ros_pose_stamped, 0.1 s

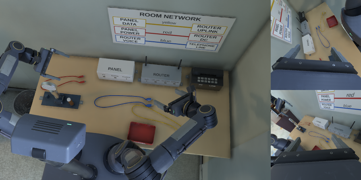R 307 -332 443, 50 63 -60, 62 -74 -26, 110. L 428 183 368, 8 -75 -66, -86 28 -42, 110. Base. Camera -102 -260 1471, 38 6 -92, 13 -99 -1
right_pose: {position: {x: 0.3066, y: -0.3322, z: 0.4426}, orientation: {x: -0.857, y: -0.253, z: -0.366, w: 0.260}}
right_gripper: {position: 0.1100}
left_pose: {position: {x: 0.4278, y: 0.1834, z: 0.3681}, orientation: {x: 0.469, y: -0.781, z: 0.372, w: 0.174}}
left_gripper: {position: 0.1100}
base: {forward: 0.0000, left: 0.0000, turn_left: 0.000}

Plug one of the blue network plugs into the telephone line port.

right_pose: {position: {x: 0.3057, y: -0.3335, z: 0.4411}, orientation: {x: -0.857, y: -0.253, z: -0.366, w: 0.260}}
right_gripper: {position: 0.0700}
left_pose: {position: {x: 0.4278, y: 0.1822, z: 0.3675}, orientation: {x: 0.468, y: -0.782, z: 0.374, w: 0.170}}
left_gripper: {position: 0.0700}
